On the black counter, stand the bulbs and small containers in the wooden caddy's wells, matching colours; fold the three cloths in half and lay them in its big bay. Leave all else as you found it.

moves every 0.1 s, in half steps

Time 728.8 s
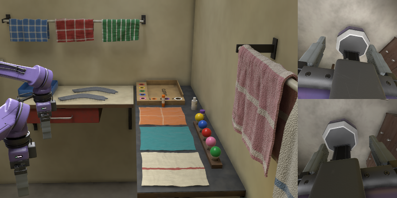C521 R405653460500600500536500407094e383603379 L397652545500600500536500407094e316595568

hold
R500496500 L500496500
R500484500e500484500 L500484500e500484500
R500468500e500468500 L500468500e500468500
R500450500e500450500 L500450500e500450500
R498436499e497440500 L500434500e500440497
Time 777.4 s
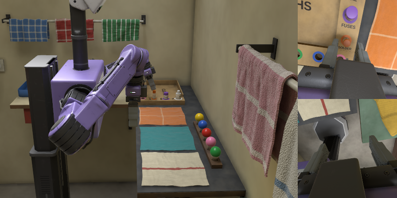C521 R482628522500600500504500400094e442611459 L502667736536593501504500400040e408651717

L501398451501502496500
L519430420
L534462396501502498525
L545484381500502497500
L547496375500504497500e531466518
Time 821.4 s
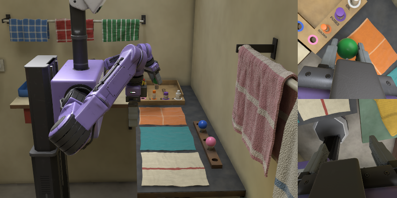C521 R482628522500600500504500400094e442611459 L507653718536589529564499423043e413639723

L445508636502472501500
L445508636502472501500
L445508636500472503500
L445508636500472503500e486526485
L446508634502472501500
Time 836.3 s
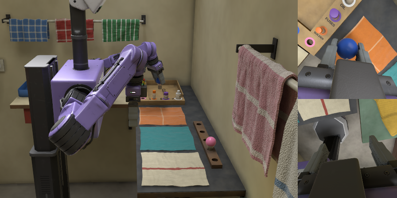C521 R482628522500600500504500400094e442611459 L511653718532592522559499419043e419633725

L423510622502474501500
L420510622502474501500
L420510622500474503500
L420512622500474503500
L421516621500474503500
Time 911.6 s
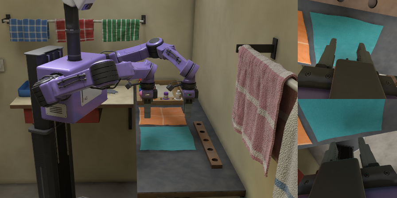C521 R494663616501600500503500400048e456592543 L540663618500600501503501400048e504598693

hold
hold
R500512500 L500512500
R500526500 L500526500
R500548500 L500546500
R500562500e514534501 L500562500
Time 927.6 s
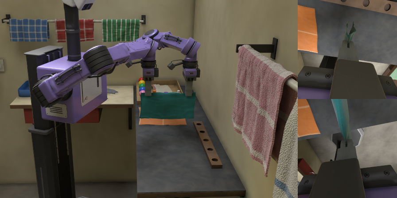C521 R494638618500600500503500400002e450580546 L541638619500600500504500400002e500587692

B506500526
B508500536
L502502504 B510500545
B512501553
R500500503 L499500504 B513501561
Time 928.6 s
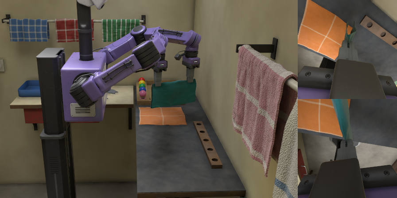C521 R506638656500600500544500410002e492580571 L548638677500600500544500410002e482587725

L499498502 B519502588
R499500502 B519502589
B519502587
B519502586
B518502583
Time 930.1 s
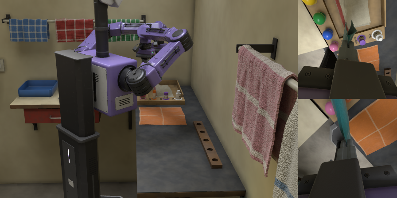C521 R490638719500600500590500457002e533580647 L510638761500600500590500457002e426587758

R502498497
L502498497
L501500498
hold
hold
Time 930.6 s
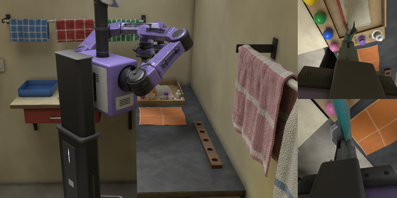C521 R490638719500600500591500458002e533580647 L510638761500600500590500457002e426587758

hold
hold
hold
hold
hold
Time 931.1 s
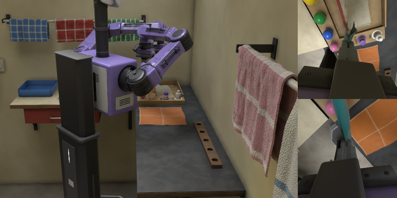C521 R490638719500600500591500458002e533580647 L510638761500600500590500457002e426587758

hold
hold
hold
hold
hold
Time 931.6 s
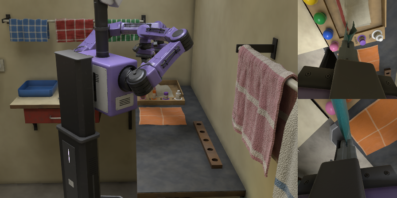C521 R490638719500600500591500458002e533580647 L510638761500600500590500457002e426587758

hold
hold
hold
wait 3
R505500504501498498500 L502500504501498498500
R510500510500496497500 L506500512500496497500
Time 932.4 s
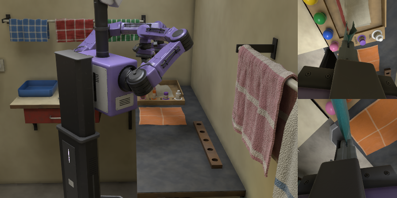C521 R490638719500600500591500458002e533580647 L510638761500600500591500457002e426587758

R520500517502494494500 L509500522502494494500
R527500525502492494500 L514500532503492492500
R535502533503490490500 L518500540503490490500
R539502538504488488500e497514518 L520498547504486488500
R544502542504486488500 L522498548504486488500
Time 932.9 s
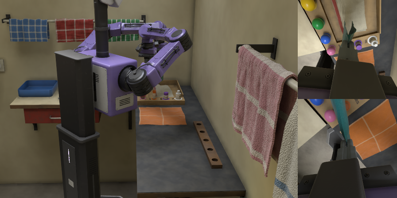C521 R495638724505600501593496463002e532581649 L512638767505600502593496463002e426588758

R544500542504486488500 L522498551504484488500
R545500543505484486500 L522500551505484486500e506514505
R545500543505484486500 L522500551505484486500e508516506
R545500543507484488500 L523500549507484488500
R545500543507484488500 L522500551507484488500
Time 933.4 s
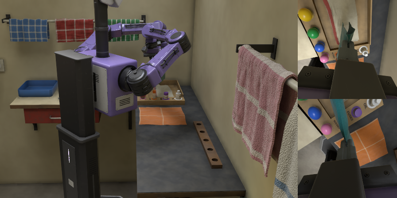C521 R504638732513599505595489472002e531584653 L517638777513599505595489472002e427591759

R545500543507484488500 L523500549507484488500
R545500543507484488500e499522519 L522502548507484488500
R545500543507484488500 L522500548507484488500
R547500544507484488500 L522500548507484488500
R547500544507484488500 L523500549507484488500
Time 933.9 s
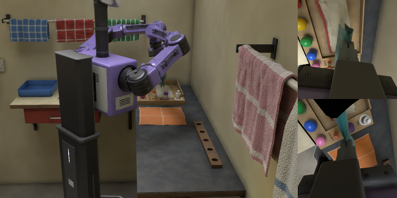C521 R513638741520597511597482482002e531588656 L521638786520597511597482482002e429592759

R546500546507484488500 L523500549507484488500
R544500545507484488500e497524518 L522500548507484488500
R546500546508482489500 L522500548508484489500
R546502546507482490500 L522500548508484489500e521516498
R547502544508482489500 L523502547508484489500
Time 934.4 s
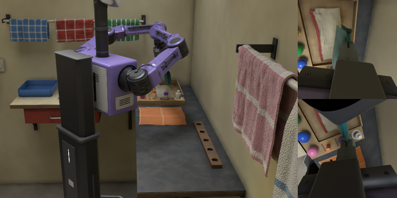C521 R522638750526595517597476492002e530592659 L525638796526595517597475492002e433594758

R546508541507484490500 L526508542507484490500
R549514538507486490500 L529516538507484490500
R552528531506486492500 L534526532506486492500
R555538526506488492500 L538538526506486492500
R557548520505488494500e521540498 L540546520506488495500
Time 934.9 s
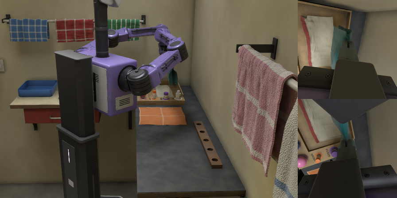C521 R531642757529593524595470501002e531597661 L531642803529593524595470500002e439598756

R554552517505490496500 L541552515505490496500
R543554512504492498500 L532554511505492496500
R530554507 L521554508
R515546503 L509546504
R504538501 L503536502
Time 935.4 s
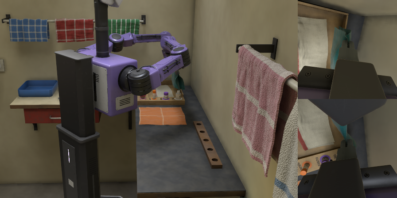C521 R539652759529592527595468505002e534604661 L537652805530591528595468504002e445604753

R500522500501500498500 L500524500
hold
hold
L500500500
hold
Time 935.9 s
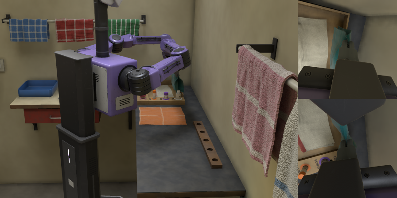C521 R540655759530591528594468504002e534605661 L537655805530591528594467504002e445605754

hold
hold
hold
hold
hold
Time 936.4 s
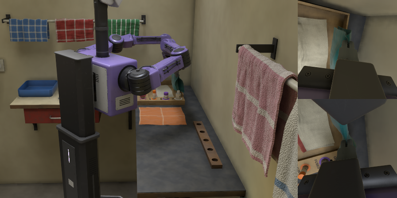C521 R540655759530591528594468504002e534605661 L537655805530591528594468504002e445605753

hold
hold
hold
hold
R498504499 L497504500
R494508498 L494508501
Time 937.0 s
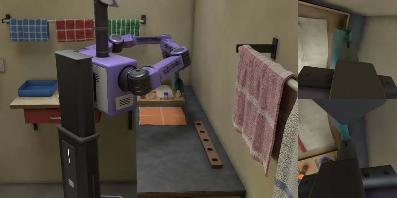C521 R539655759530591528594468504002e534605661 L537655805530591528594468504002e445605753

R488514499 L490514500
R486518499 L484518501
R480524500 L480522500499500502500
R477526498499500502500e498514506 L476526499e472506522
R474526498498500503500 L474528498498500503500
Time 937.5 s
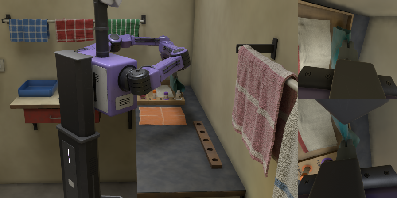C521 R537659759530591527594468504002e534606661 L535659805530591528595468504002e441604756

R472526497498500506500 L471528499499500504500
R471524499498500506500 L473526500498500506500
R471526499500500507500 L471524499498500506500
R471524499500500507500 L473524500498500506500
R474524498500500507500 L472524497500500507500
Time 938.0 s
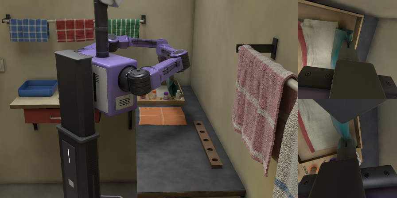C521 R531664759526593527596471504002e534608662 L529664805527593526596471505002e437605759

R474524498500500507500 L473524500500500507500
R474524498498500506500 L471524499500500507500
R472524497498500506500 L473524500500500507500
R471524499498500506500 L474526498500500507500
R472526497500500507500e500516503 L473526500500500507500
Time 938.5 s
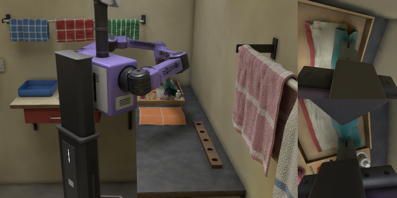C521 R526669759522594526597476505002e533610663 L524669805522594526597476505002e434605761

R474526498500500507500e500520503 L472526497498500506500
R474526498500498507500 L474524498498500506500
R474524498500500507500 L472524497498500506500
R471524499500500507500 L473524500500498507500
R471524499500500507500 L471524499500500507500
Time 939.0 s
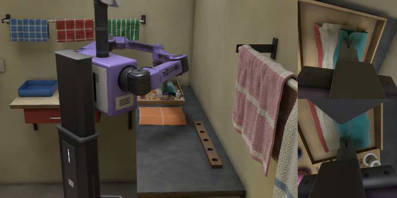C521 R521674759518595526598480505002e533613664 L519674804518595525598480505002e431605762

R471524499 L473524500500500507500
R472524497498500506500 L474524498500500507500
R472524497498500506500 L473524500500500507500e490508507
R472524497500500507500 L471524499500500507500e486512509
R474526498500500507500 L471526499500500507500e487510508
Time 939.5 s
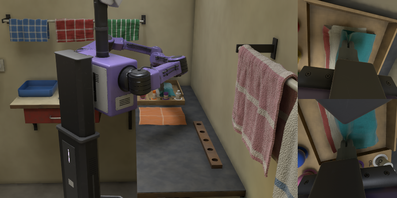C521 R515679758514596525599484505002e532615665 L513679804514596525599484505002e428606764

R474524498500500507500 L472526497498500506500
R476522499498500506500 L476524499498500506500
R477520498498500506500 L478520499498500506500
R481516499 L483516500
R486514499499500504500 L486512499499500504500
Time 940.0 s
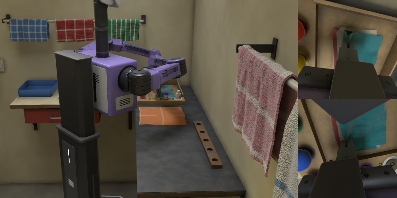C521 R511683758510596524599488505002e531617666 L509683804510596524599488505002e426607765

hold
hold
R498500499
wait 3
L498500499
R497500500 L496502499
R494500498500500503500 L493502500500498503500
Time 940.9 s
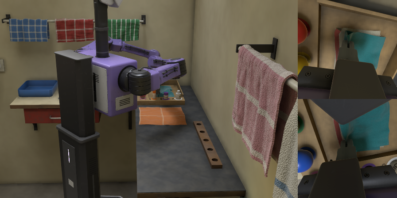C521 R510684758509597524599490505002e530618666 L507684804509597524599490505002e426607765

R490502500 L490502500
R488502499502500504500 L487502501501500506500
R486502499502498504500 L486502499501500506500
R484502498501498506500 L483502500501500506500
R484502498499498504512 L483502500501500506512
